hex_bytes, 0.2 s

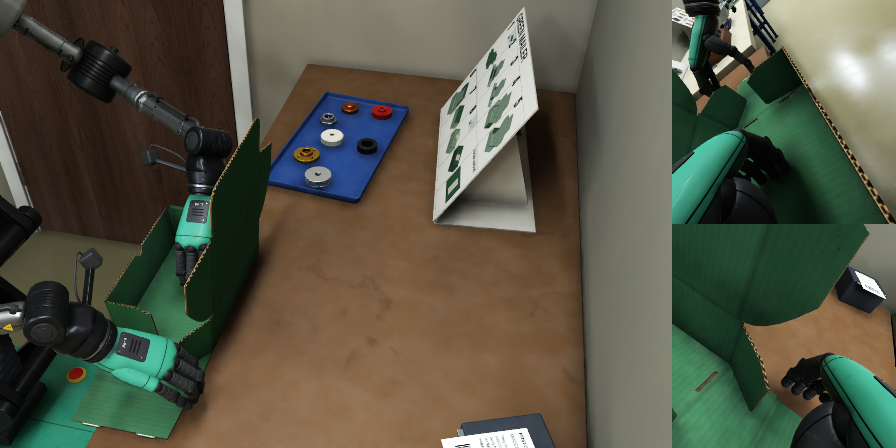R -252 837 665, 0 98 21, 100 2 -8, 79, tips 15 0 124, 21 94 125, 4 94 125, -12 95 122, -27 94 107. L -244 859 920, 0 100 0, 13 0 99, 57, tips 16 -10 124, 21 -82 125, 4 -80 125, -13 -83 121, -27 -85 109. Base. Camera 1656, 0 64 77, 100 0 0

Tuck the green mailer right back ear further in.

98B7A085A7DC79A8A02C38008008008008008008008008008008008008008227F68008008008008008006F3800800800800800800800800800800800800800800800800800800
